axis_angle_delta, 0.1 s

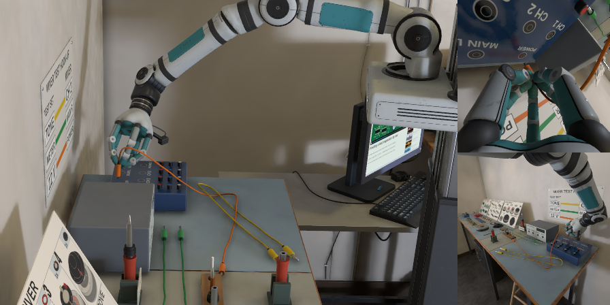R 777 210 112, 12 73 -67, 13 66 74, 11, tips 0 -14 144, 10 -4 144, 9 10 144, -9 10 144, -10 -4 143. Camera 243 1944 853, 13 -92 -36, -99 -16 5

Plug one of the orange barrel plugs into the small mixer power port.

position: 0.0 0.0 0.0; gripper: 0.0; thumb: 0.0 0.1 -0.1; index: -0.2 0.1 -0.1; middle: -0.4 -0.2 -0.2; ring: 0.4 -0.2 -0.2; little: 0.2 0.1 -0.1
